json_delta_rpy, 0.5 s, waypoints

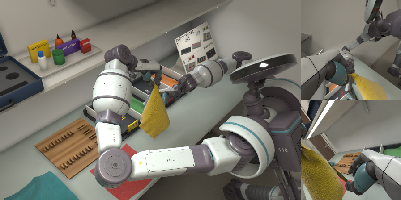R 585 158 169, -28 82 -50, 95 33 0, 28, tips 22 34 153, 30 82 154, 6 82 154. L 553 186 375, -6 -24 -97, 22 94 -24, 0, tips 18 -53 153, 32 -63 154, 5 -65 156. Base. Camera -143 965 1131, 53 -57 -63, -72 -69 2

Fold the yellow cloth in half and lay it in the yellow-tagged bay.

{"right": {"position": {"x": -3.8, "y": 23.3, "z": -7.6}, "rotation": {"roll": 0.1, "pitch": -0.1, "yaw": -0.1}, "thumb": {"thumb_x": 0.1, "thumb_y": -0.4, "thumb_z": 0.1}, "index": {"index_x": 0.0, "index_y": 0.9, "index_z": 0.5}, "middle": {"middle_x": 0.0, "middle_y": -0.4, "middle_z": -0.1}}, "left": {"position": {"x": 0.1, "y": -0.1, "z": 0.3}, "thumb": {"thumb_x": 5.6, "thumb_y": -28.3, "thumb_z": -11.9}, "index": {"index_x": -2.9, "index_y": 15.0, "index_z": -7.5}, "middle": {"middle_x": 1.7, "middle_y": 12.9, "middle_z": -6.7}}, "base": {"forward": -0.1, "left": 0.0, "turn_left": 0.0}}
